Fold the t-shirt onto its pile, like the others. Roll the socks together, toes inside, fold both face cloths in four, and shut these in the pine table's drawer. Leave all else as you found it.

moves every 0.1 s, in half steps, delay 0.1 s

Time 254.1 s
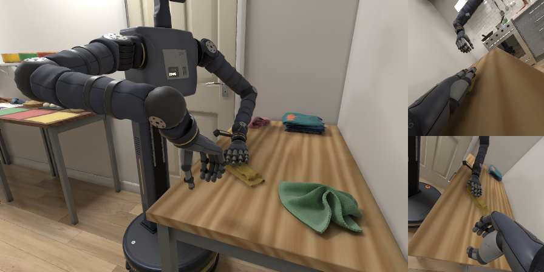C519 R492566367499600500560500580034t515522624i521571625m504572625r487572622l472574609e408507373 L522602444489586450518551584030t556396574i527356597m504347602r482355597l460377585e557544558

L504498518
L503486512
L501472506
L502466501
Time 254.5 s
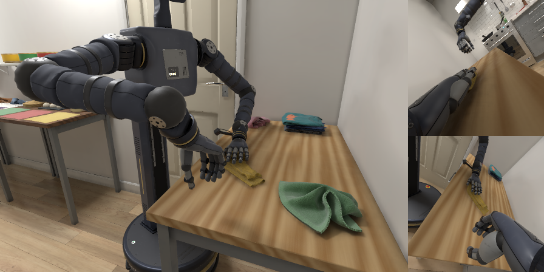C519 R492566367499600500560500580034t515522624i521571625m504572625r487572622l472574609e408507373 L523600447490586449518552584030t556396574i527356597m504347602r482355597l460377585e556543562

L500464503
L505462516507504500500
L510456530514506498500
L514454535515506496500
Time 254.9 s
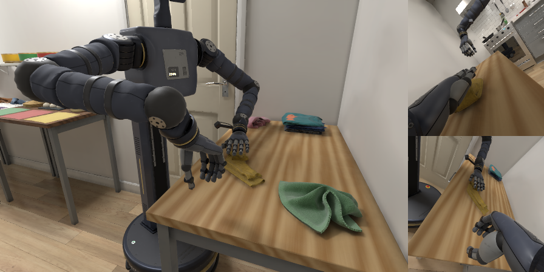C519 R492566367499600500560500580034t515522624i521571625m504572625r487572622l472574609e408507373 L524593449489587451519550585030t556396574i527356597m504347602r482355597l460377585e562535562

L513454537516508495500e549402491
L514454538518508496500e543396489
L514458535517506497500e530406493
L507474520e516442495
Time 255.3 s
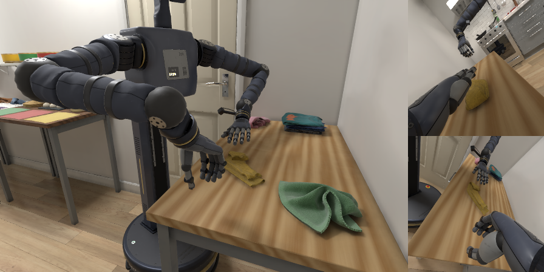C519 R492566367499600500560500580034t515522624i521571625m504572625r487572622l472574609e408507373 L527583457490592463525539589030t556396574i527356597m504347602r482355597l460377585e573514561

L502492507503502500500e505480496
Le502494497
hold
hold
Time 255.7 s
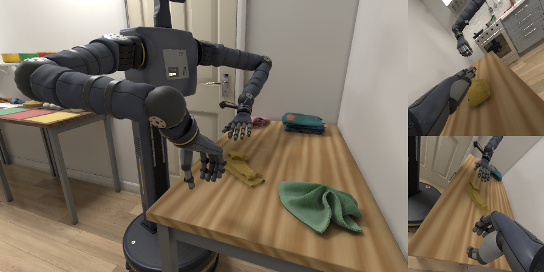C519 R492566367499600500560500580034t515522624i521571625m504572625r487572622l472574609e408507373 L528579460490594467527535590030t556396574i527356597m504347602r482355597l460377585e575507560

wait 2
Lt503502501i500502502
Lt519519512i498510511m500506506r501502503
Lt521548530i497518517m500521516r502509509l502503504
Lt501576545i495532524m500537521r503518516l505507508
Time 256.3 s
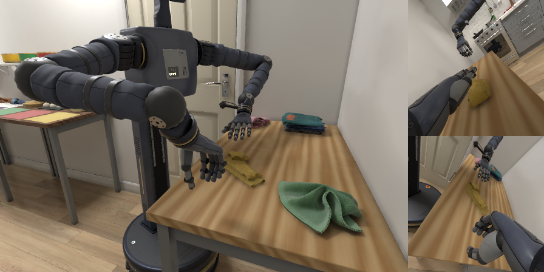C519 R492566367499600500560500580034t515522624i521571625m504572625r487572622l472574609e408507373 L528579460490594467527535590031t560400576i526359599m504348603r482356598l460377585e575507560

Lt457591540i496525517m500534516r504533520l509513513
Lt445573522i498517509m500523508l510515513
Lt456540507i499509504m500513502r502520509l507511509
Lt480521497r501507503l503507505
